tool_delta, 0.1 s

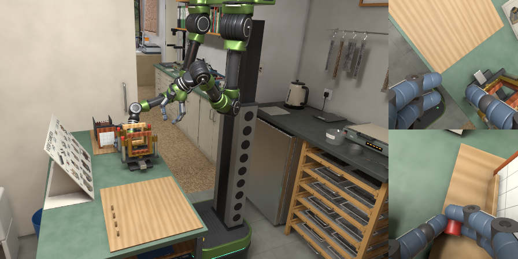R -414 705 1424, -59 78 -23, -63 -27 73, 4, tips 0 -14 144, 12 0 144, -12 13 147. L -87 407 1108, -23 97 -11, -93 -19 31, 25, tips 0 22 145, 12 -21 147, -12 -21 147. Base. Camera 1605, 2 38 93, 100 -4 0

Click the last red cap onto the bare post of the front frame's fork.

R509504488500500500497t500503499i500503501m500492497 L500500500500500500501t500499500i500501500m500501500 B500500500
